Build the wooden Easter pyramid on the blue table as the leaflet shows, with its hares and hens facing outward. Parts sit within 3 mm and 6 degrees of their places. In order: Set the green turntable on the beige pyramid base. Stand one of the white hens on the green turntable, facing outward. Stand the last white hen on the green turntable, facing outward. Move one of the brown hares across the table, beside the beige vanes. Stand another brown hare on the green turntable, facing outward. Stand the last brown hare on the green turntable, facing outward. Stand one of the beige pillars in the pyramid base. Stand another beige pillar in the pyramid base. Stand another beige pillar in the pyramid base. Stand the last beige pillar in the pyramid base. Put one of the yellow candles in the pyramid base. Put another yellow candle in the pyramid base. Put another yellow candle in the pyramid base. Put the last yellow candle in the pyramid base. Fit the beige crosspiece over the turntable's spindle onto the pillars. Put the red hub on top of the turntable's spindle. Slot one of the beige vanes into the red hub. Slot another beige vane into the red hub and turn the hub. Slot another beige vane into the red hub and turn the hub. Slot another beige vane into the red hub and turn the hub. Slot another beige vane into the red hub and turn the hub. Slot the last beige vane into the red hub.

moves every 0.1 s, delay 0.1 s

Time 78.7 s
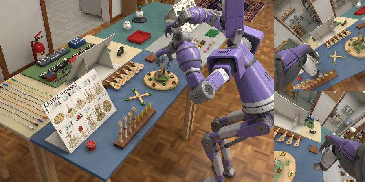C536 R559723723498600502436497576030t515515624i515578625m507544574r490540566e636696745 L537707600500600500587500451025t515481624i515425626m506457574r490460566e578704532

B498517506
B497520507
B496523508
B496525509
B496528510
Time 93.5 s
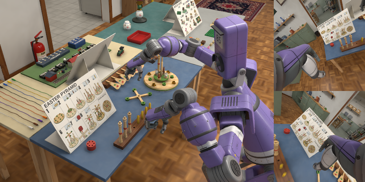C536 R495727594496600500400496504030t515516624i515578626m506543574r490540566e581699640 L519707471500600500597500474025t515481624i515425626m506457574r490460566e576704416

R481509434499494501500
R482510434500494501500
R483513433500494500500
R483513432500493500500
R484514434500493501500e476503449
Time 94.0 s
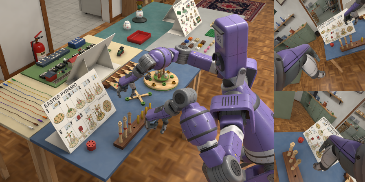C536 R485732560497600500400496493030t515516624i515578626m506543574r490540566e564699619 L519707471500600500597500474025t515481624i515425626m506457574r490460566e576704415

R486515440500492501500e482502453
R488515448500492501500
R492516465500492501500
R495515481499494501500
R498509493499496501500
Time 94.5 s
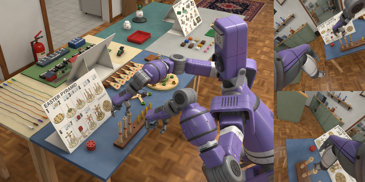C536 R479740534496600500402496479030t515516624i515578626m506543574r490540566e555702596 L519707471500600500597500474025t515481624i515425626m506457574r490460566e576704416

hold
hold
hold
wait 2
R499500501
hold
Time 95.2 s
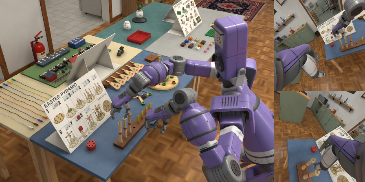C536 R479742533496600499403495477030t515516624i515578626m506543574r490540566e555704595 L519707471500600500597500474025t515481624i515425626m506457574r490460566e576704416

hold
hold
R500510499t500505500i500494500
R500521499
R500527499501500499500t500505500i500494500
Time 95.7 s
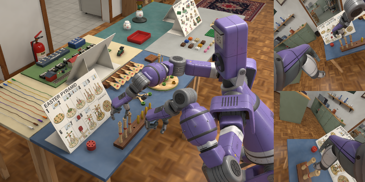C536 R479744533496600499403495477026t515518624i515575626m506543574r490540566e555705595 L519707471500600500597500474025t515481624i515425626m506457574r490460566e576704416

R500525500t500504500i500494500
R500519499500500500500t500504500i500494500
R500512500t500504500i500493500
R500505500t500505500i500493500
R500502500t500505500i500493500
